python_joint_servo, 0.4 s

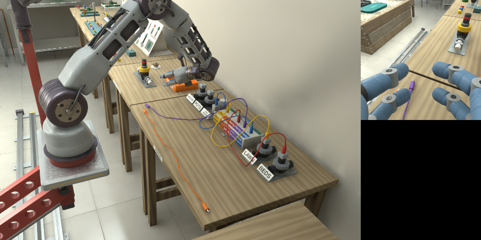R joints -9 43 101 62 78 -55, 728 294 1028, -39 81 -44, 90 43 1, 28, tips 18 -22 147, 18 22 146, -18 22 147, -18 -22 147. Torso joints 455. Base. Camera 240 -952 1602, 35 78 -51, 92 -40 2
arm.servo_j([-0.158, 0.750, 1.761, 1.080, 1.366, -0.965])
arm.gripper.move(0.028)
arm.move_thumb(0.018, -0.022, 0.147)
arm.move_index(0.018, 0.022, 0.146)
arm.move_middle(-0.018, 0.022, 0.147)
arm.move_ring(-0.018, -0.022, 0.147)
torso.move(0.455)
base.move(0.000, 0.000, 0.000)

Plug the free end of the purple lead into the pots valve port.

arm.servo_j([-0.285, 0.699, 2.136, 1.664, 1.098, -1.241])
arm.move_thumb(0.018, -0.021, 0.147)
arm.move_index(0.018, 0.021, 0.146)
arm.move_ring(-0.018, -0.021, 0.147)
